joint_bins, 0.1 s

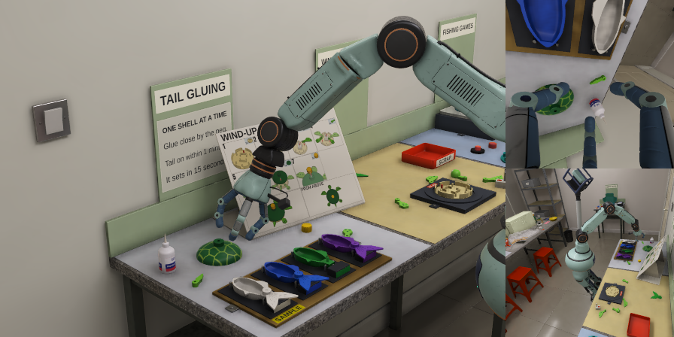R joints -15 40 88 33 26 -66, 601 239 118, 29 36 -89, 52 72 46, 70, tips 0 -43 147, 37 21 146, -37 22 147. Torso joints 285. Base. Camera -163 1538 823, 45 -82 -34, -88 -47 -3

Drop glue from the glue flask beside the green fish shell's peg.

125 129 129 131 117 139 126 128 128 128 128 128 128 128 128 128 128 128 128 128
